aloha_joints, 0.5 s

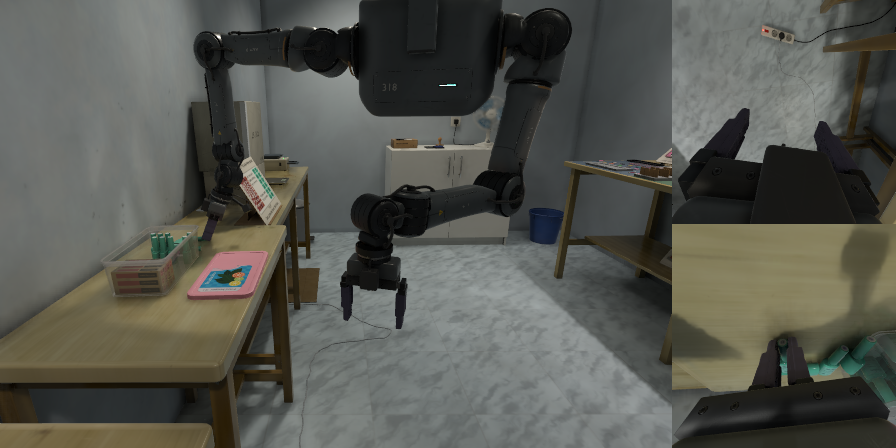R joints 5 100 -100 104 20 -24 143, 68 -661 20, 21 -35 -91, 85 52 0, 14. L joints 8 -6 -38 86 -4 -96 42, 390 -38 14, 0 0 -100, 0 -100 0, 94. Torso joints 441. Base. Camera 1043 107 408, -91 -30 -29, -31 95 -1
[0.131, -0.111, -0.655, 1.506, -0.071, -1.678, 0.734, 1.00, 0.085, 1.740, -1.753, 1.819, 0.343, -0.423, 2.494, 0.15, 0.441, 0.000, 0.000, 0.000]

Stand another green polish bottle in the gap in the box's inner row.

[0.131, -0.111, -0.655, 1.505, -0.071, -1.677, 0.734, 1.00, 0.082, 1.831, -1.741, 1.894, 0.327, -0.402, 2.488, 0.14, 0.441, 0.000, 0.000, 0.000]
